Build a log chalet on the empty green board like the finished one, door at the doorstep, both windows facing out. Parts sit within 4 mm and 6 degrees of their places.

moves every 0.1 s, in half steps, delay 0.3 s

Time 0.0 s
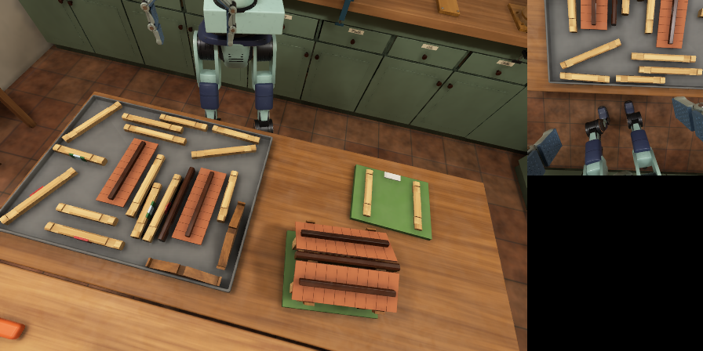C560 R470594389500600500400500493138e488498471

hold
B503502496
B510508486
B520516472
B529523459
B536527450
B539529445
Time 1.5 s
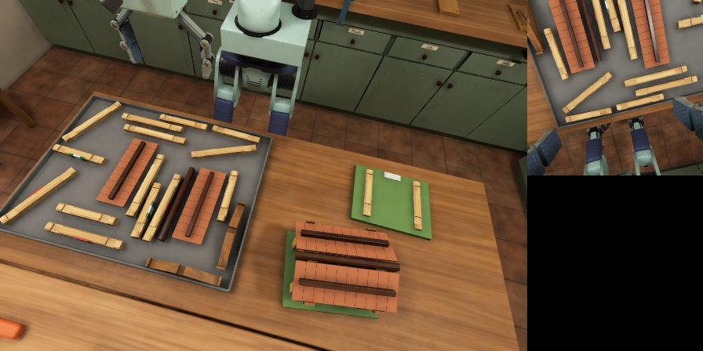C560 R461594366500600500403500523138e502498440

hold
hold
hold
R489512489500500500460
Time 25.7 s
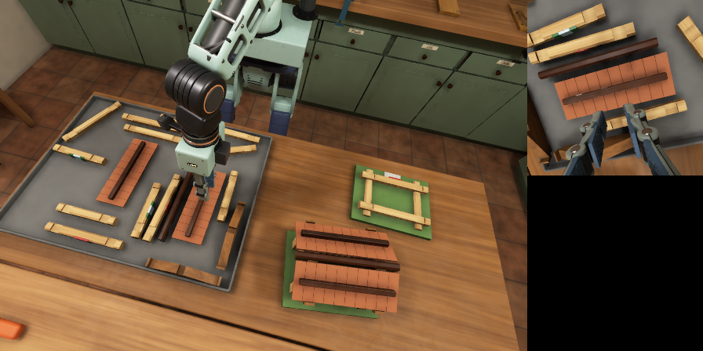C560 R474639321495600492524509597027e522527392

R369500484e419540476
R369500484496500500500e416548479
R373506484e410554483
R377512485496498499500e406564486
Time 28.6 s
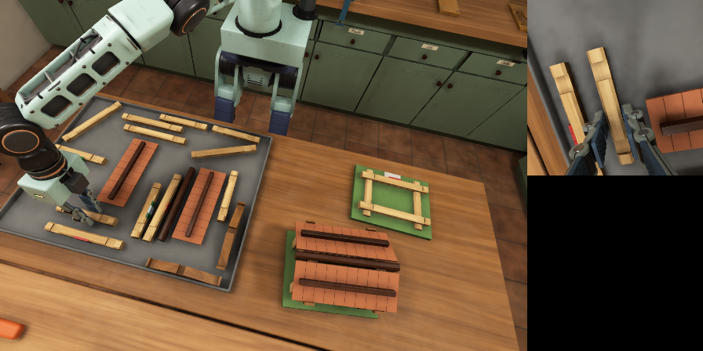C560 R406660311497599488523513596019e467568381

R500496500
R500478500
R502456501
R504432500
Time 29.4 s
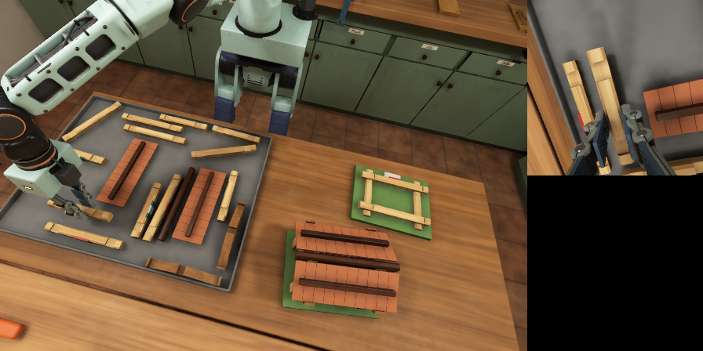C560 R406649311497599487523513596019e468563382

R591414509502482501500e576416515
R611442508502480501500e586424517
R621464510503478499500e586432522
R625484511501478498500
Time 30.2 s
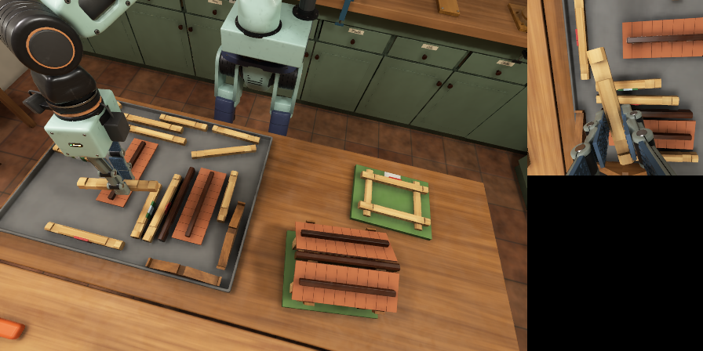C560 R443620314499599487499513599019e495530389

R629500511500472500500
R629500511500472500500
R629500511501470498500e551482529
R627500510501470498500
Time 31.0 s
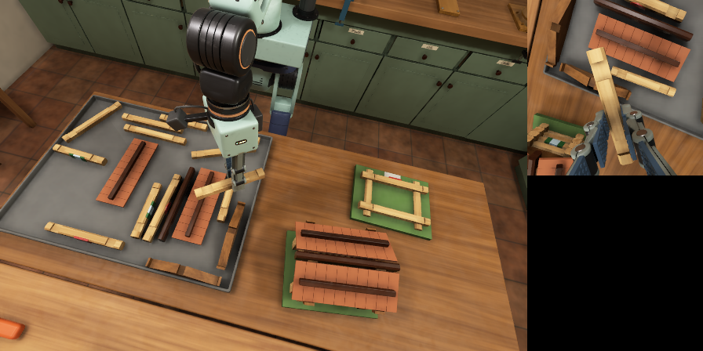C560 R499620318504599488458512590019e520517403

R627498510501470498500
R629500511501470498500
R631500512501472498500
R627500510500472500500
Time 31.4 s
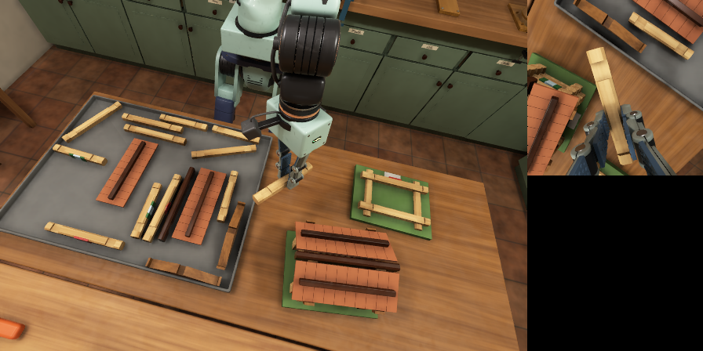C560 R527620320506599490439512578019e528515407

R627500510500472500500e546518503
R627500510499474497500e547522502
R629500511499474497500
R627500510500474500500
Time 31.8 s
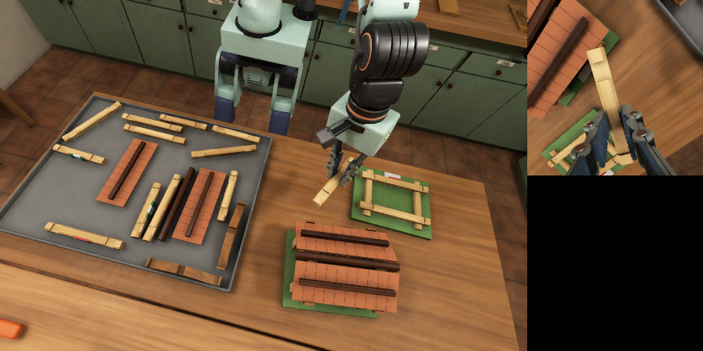C560 R555620322508599492424511564019e536517408

R627502510500476500500
R629506511501478498500
R625512511499480497500
R621532510499480497500
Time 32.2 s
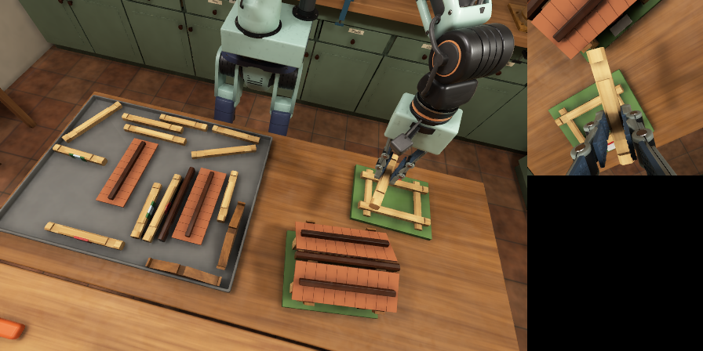C560 R583620324509599494413511547019e547523408

R613552509499482497500
R588570505499484497500
R562580506499488497500
R536580502499492497500
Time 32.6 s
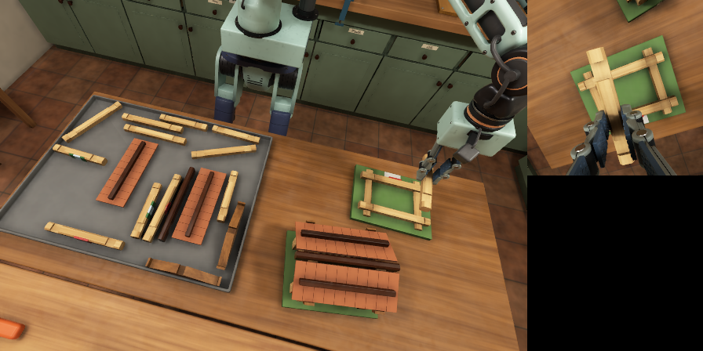C560 R610625326510599496406511533019e557536404

R520574499
R509558499
R502542501500500500500
R500526500
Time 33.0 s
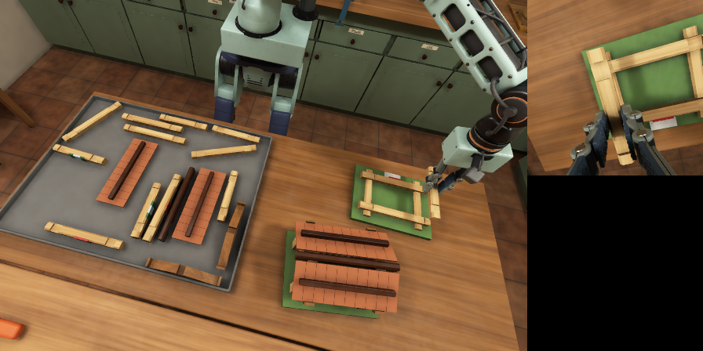C560 R622641327511599497404512526019e565550400

R501514498
hold
hold
hold
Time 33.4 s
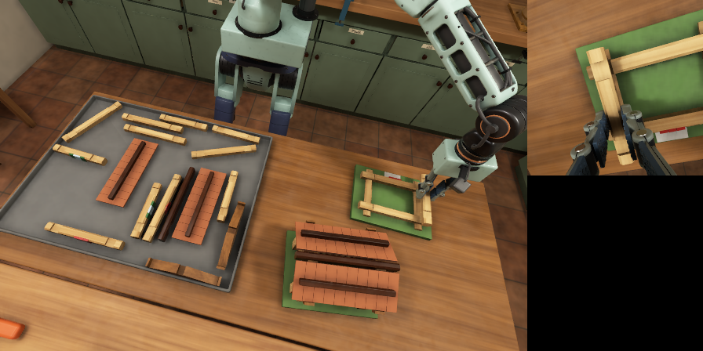C560 R623650327511599497404512526019e566555399

hold
R503504499502500512500
R504506500504500521500
R504512501505500519500
R499510502
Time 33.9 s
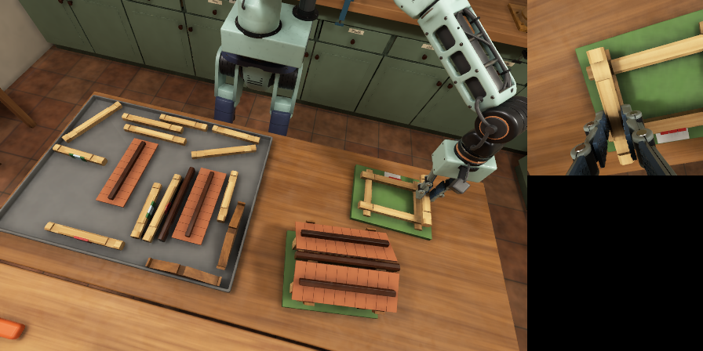C560 R622650327510599497404511526019e566556399

R498508499
R500508500
R502512501
R500510500
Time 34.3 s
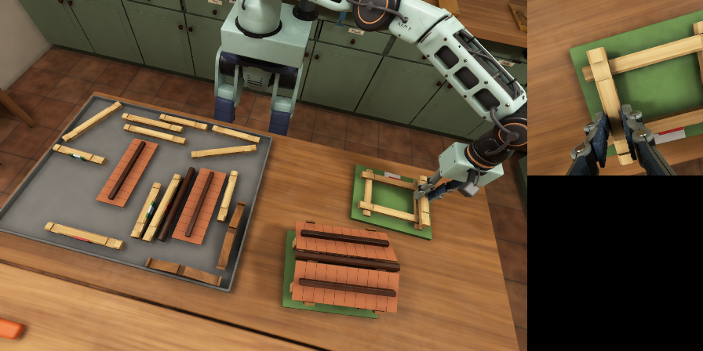C560 R623652327500600499403500526019e569571396

R500508500
R500508500
R500508500
hold
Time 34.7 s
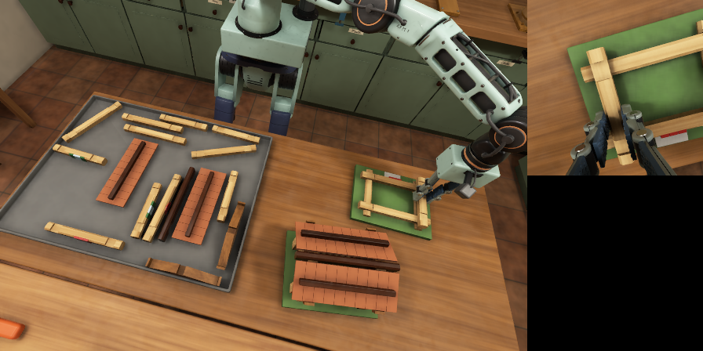C560 R623654327500600500403500526019e569572396

hold
hold
R500500500500500500510
R500500500500500500507
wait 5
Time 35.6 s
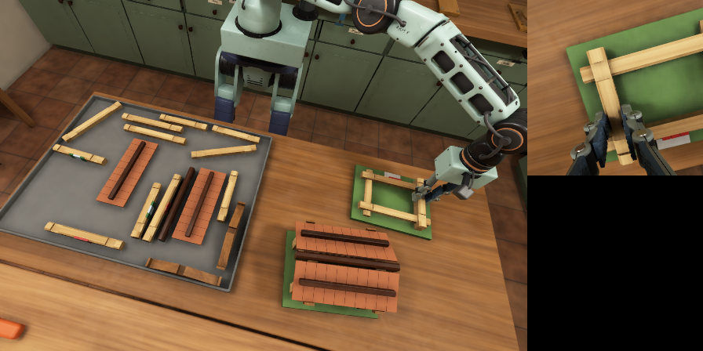C560 R623655327500600499403500526019e569572396

hold
R500494500
R500476500498500499500
R500452500496500499500
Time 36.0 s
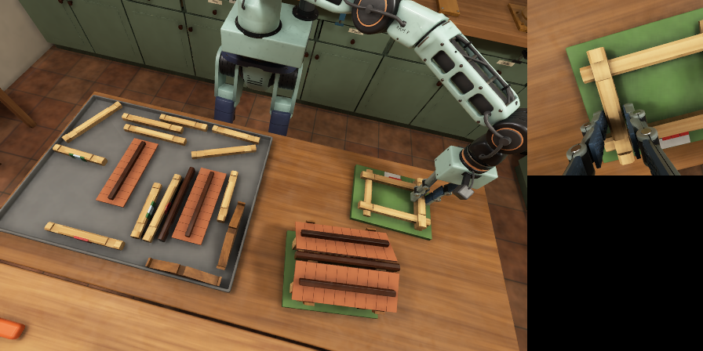C560 R623655327500600499403500526026e569572396

R498428499
R486416499
R451414498502498501500
R419422498504498501500
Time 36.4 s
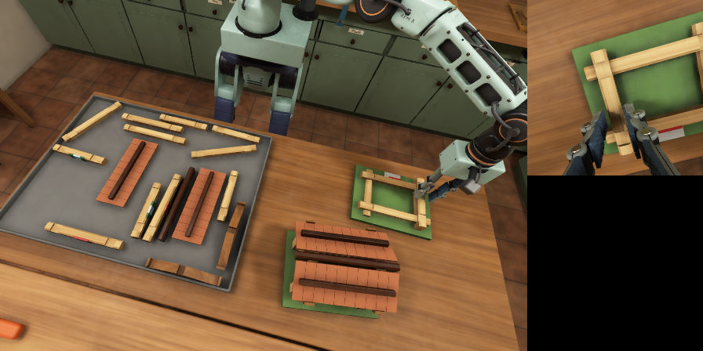C560 R623648327501600498403501526026e569567397

R394442496e461400521
R379468495
R375486495501498503500
R370494495
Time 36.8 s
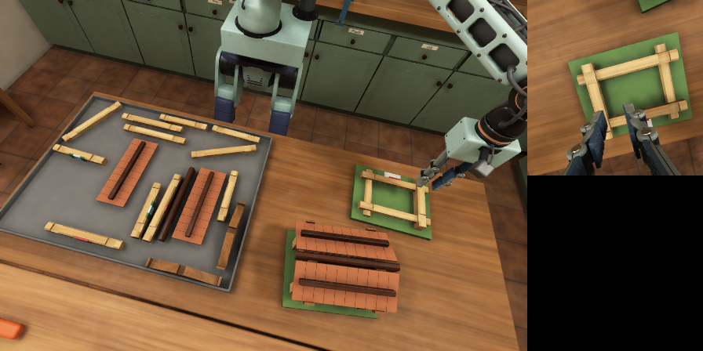C560 R611631327501600499403501525026e564550400

R370500495
R372500496
R375500495501498503500
R373500494
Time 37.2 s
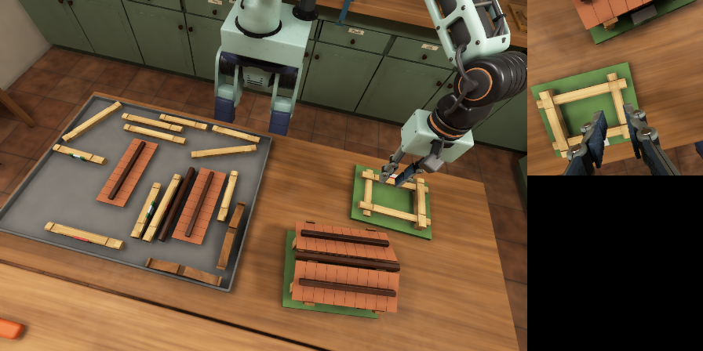C560 R583628326500600499403501524026e553532404

R373500494500498500500
R373500494500498500500e453476498
R373500494
R373500494501498503500
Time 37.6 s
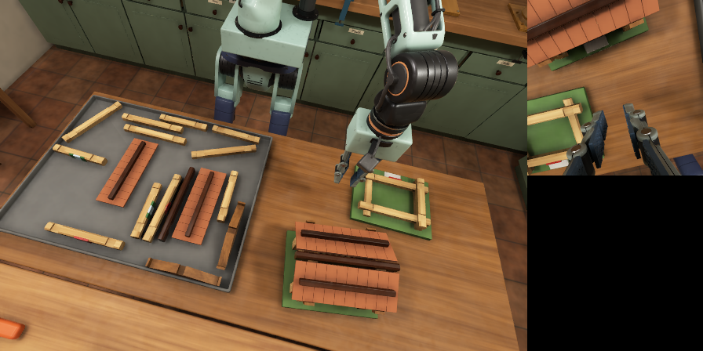C560 R556628325500600499403500523026e541523404

R373500494
R373502494499498502500
R373510494
R379524497500498500500
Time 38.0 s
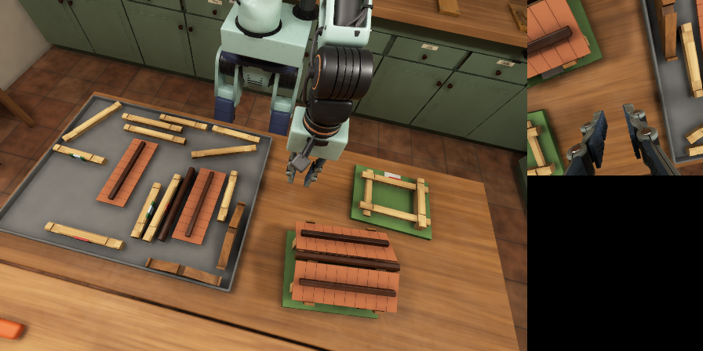C560 R528628324500600500402500522026e530519403

R392540495
R411552497
R437562496
R460566499499498502500
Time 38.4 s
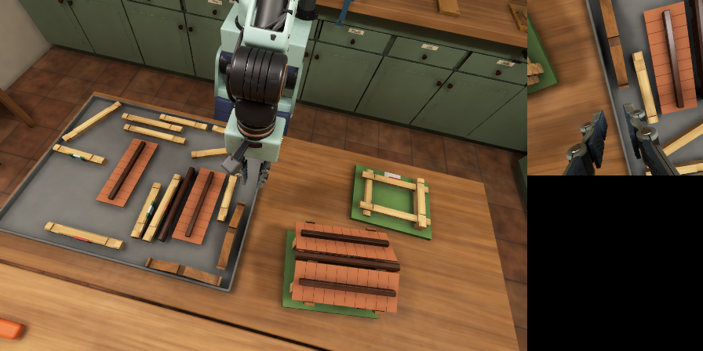C560 R501632324500600499402500520026e519519400

R481560499e499528476
R492546499499500502500
R498532499
R500518500
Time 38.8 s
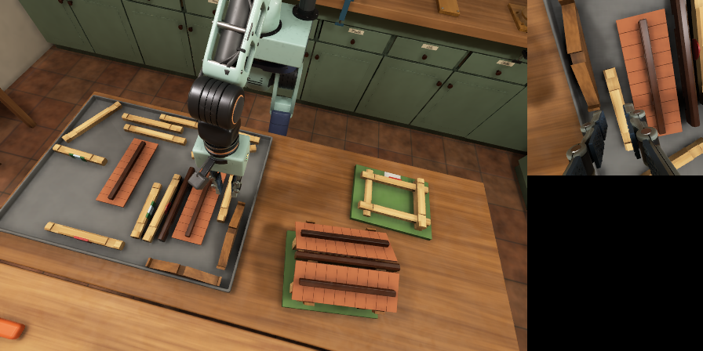C560 R489645323500600500402500519026e512525393

R502508501
hold
R500500500
hold
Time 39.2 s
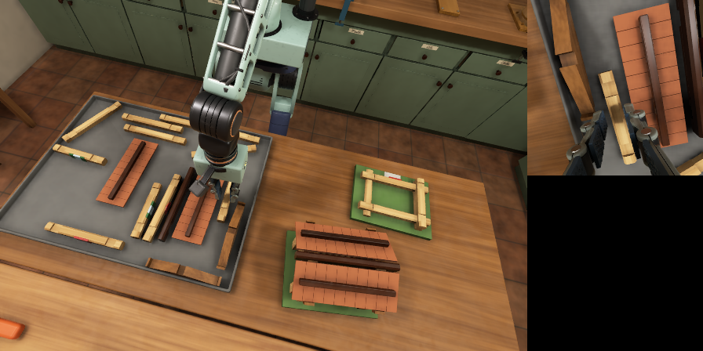C560 R489651323500600499402500519026e512528390

hold
R499514502
R499526502
R499530502
R502524501
R502522501
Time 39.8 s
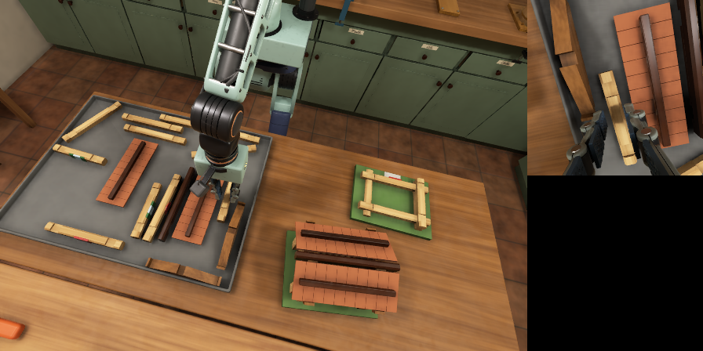C560 R489652323499600499402500519026e512529390

R500524500
R500516500
hold
hold
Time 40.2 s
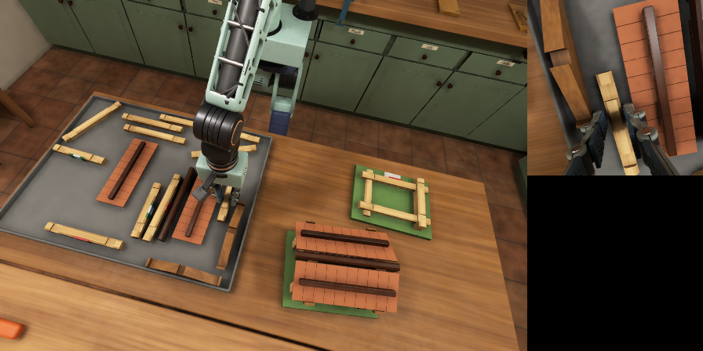C560 R489658324499600499402500520026e512532388

R500500500500500500474
hold
hold
hold
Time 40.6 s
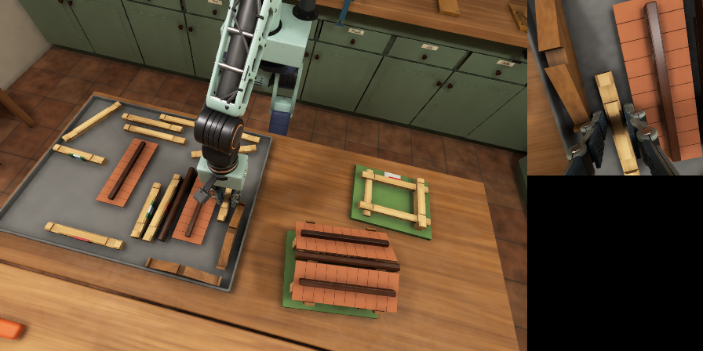C560 R489660324499600499402500519026e511533387

hold
hold
R500496500
R500480500
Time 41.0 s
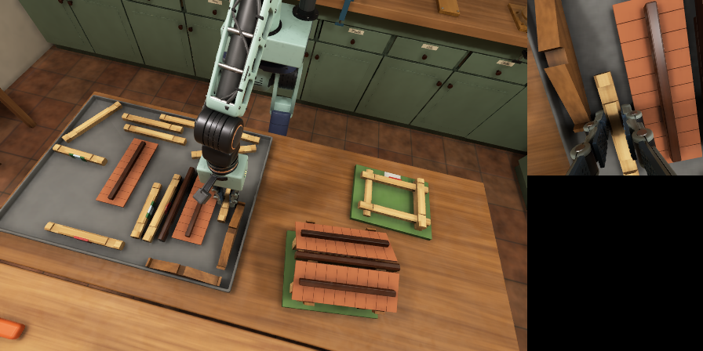C560 R489660324499600499402500519019e511533387

R500458500
R508436501
R523424503
R557426503
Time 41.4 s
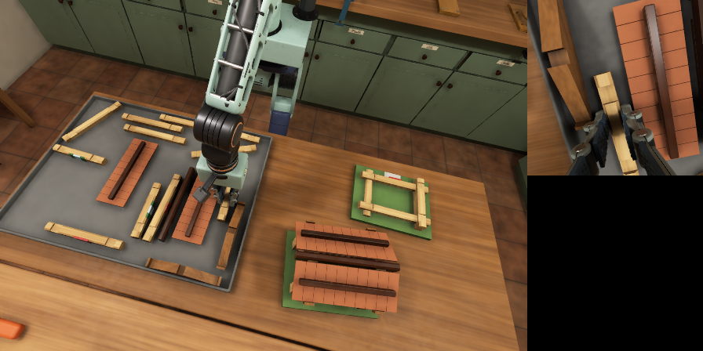C560 R489657323499600499402500520019e512532388

R588436505502502501500
R614458507
R624476509500502500500
R624490509e559496519
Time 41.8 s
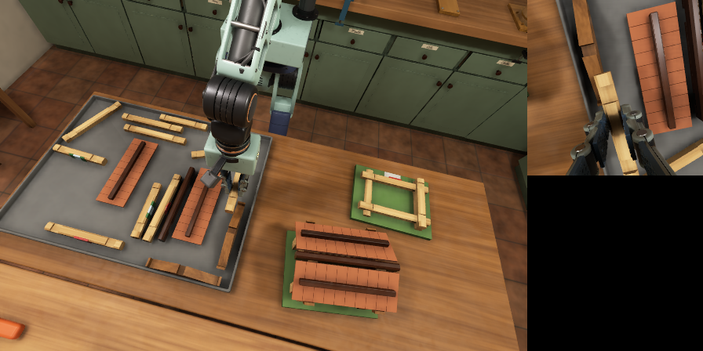C560 R497642324500600499402500520019e515524394

R626496508501502498500
R628500508501504498500
R624502509
R624500509500502500500
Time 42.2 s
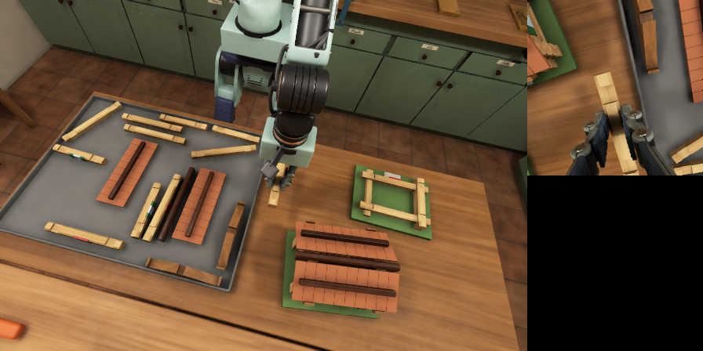C560 R523637326499600499402499521019e527521400

R626500509500502500500
R626504508498504499500
R624508509
R613514509
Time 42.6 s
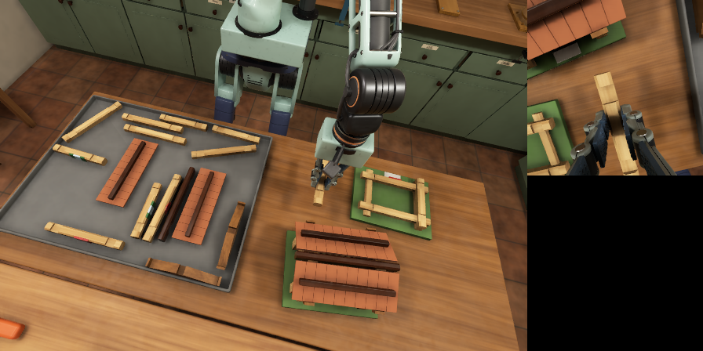C560 R550637327499600500403499523019e539523403

R598522507501502498500
R578532505e540540497
R559540502
R533542503
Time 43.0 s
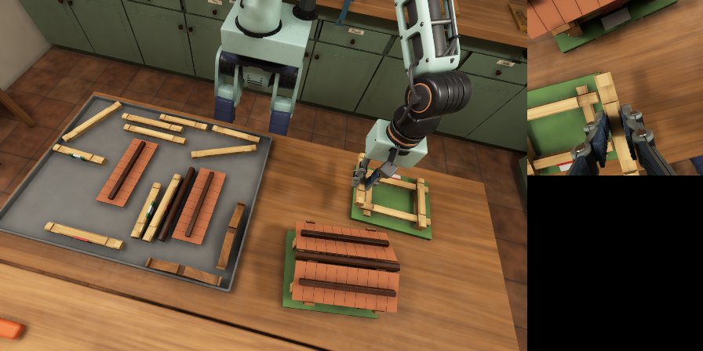C560 R576639329499600499403499525019e550529404

R515536500
R503524499
R500514500
hold
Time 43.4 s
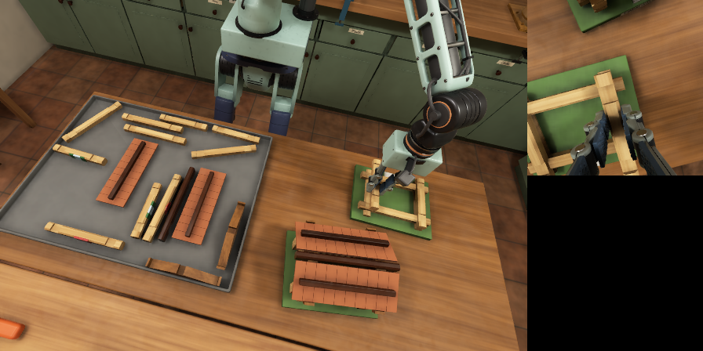C560 R587647329499600499403499526019e557537402

hold
hold
R500510500
R500520500
R500520500
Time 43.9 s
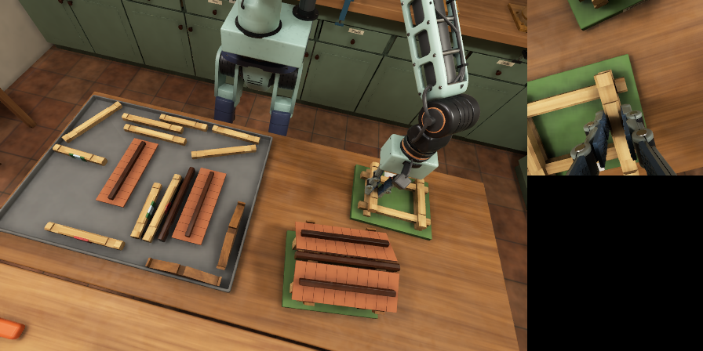C560 R587650329500600499403500526019e558539402

R500516500
R500512500
R500510500
hold
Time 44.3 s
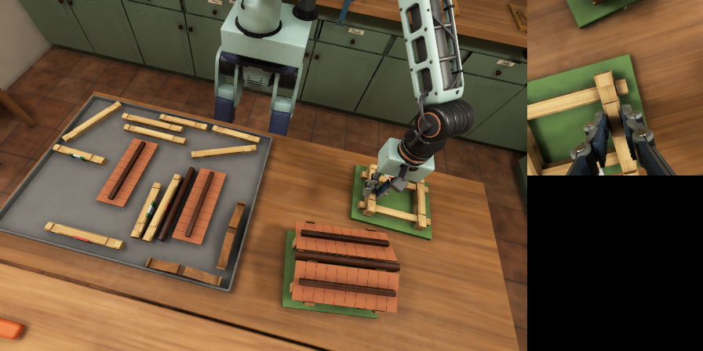C560 R587653329500600499403500526019e558541401

hold
R500500500
hold
R500500500500500500510
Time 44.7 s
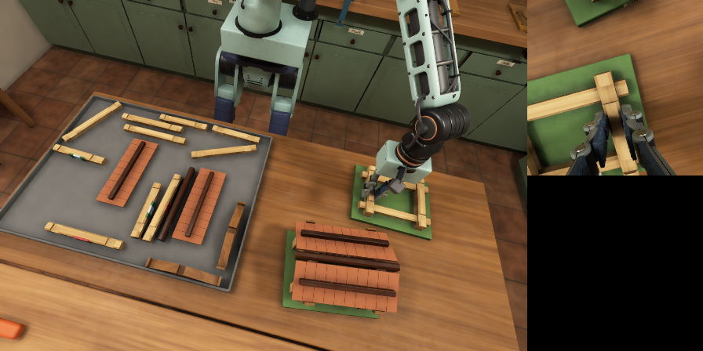C560 R587655329500600499403500526019e559542400

R500500500500500500507
hold
hold
R500496500
R500480500
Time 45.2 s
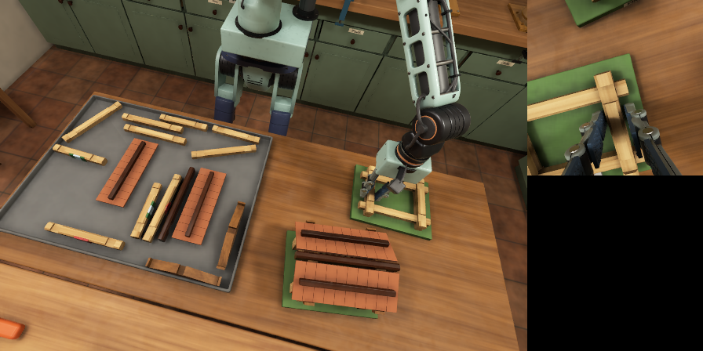C560 R587655329500600499403500526026e559542400

R497460501
R484442507500496500500
R464434514500492500500
R430442524500488500500
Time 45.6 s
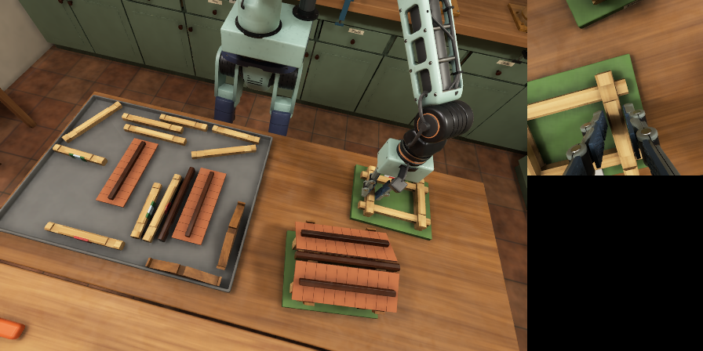C560 R587652329500600499403500526026e558541401

R400460533500482500500
R385476540502476501500
R384486542502472501500
R382496541501470503500e443452524
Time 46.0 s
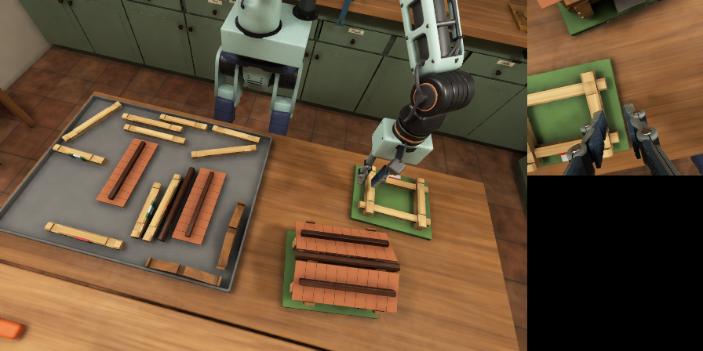C560 R576640333500600499402500519026e552529406

R380498540501468503500e444458523
R382500541502464501500e441464519
R382500541502462501500
R382500541501462503500
